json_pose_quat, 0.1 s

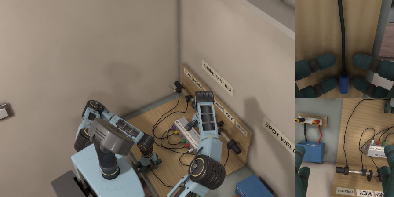R 468 -45 1203, 0 0 -100, 0 100 0, 112, tips 19 -66 131, 19 66 131, -19 66 131, -19 -66 131. L 334 194 802, 0 0 -100, -99 10 0, 20, tips 19 18 109, 19 -18 109, -19 -18 109, -19 19 109. Base. Camera -204 -709 2398, 38 59 -71, 80 -60 -7
{"right": {"position": [0.468, -0.045, 1.203], "rotation": [0.001, 0.000, -1.000, 0.001], "gripper": 0.112, "thumb": [0.019, -0.066, 0.131], "index": [0.019, 0.066, 0.131], "middle": [-0.019, 0.066, 0.131], "ring": [-0.019, -0.066, 0.131]}, "left": {"position": [0.334, 0.194, 0.802], "rotation": [0.001, 0.670, -0.743, 0.001], "gripper": 0.020, "thumb": [0.019, 0.018, 0.109], "index": [0.019, -0.018, 0.109], "middle": [-0.019, -0.018, 0.109], "ring": [-0.019, 0.019, 0.109]}, "base": [0.000, 0.000, 0.000]}

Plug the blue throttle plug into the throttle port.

{"left": {"position": [0.334, 0.194, 0.801], "gripper": 0.012, "thumb": [0.019, 0.013, 0.109], "index": [0.019, -0.013, 0.109], "middle": [-0.019, -0.014, 0.109], "ring": [-0.019, 0.014, 0.109]}}
